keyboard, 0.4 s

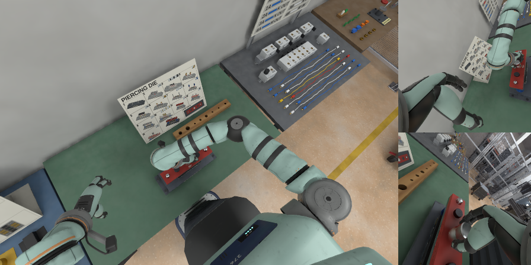R 14 842 182, 0 100 -1, 98 0 21, 33, tips 13 16 105, 20 61 106, 6 62 106. L -211 554 13, 0 100 0, 12 0 -99, 66, tips 12 0 104, 20 -79 105, 5 -79 105. Base. Camera 1844, 8 93 36, 100 -8 0

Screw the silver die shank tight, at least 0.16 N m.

R> r1 q11 x20 thumb 0 0 -1 index 1 -2 -1 middle 0 -2 -1 L> x1
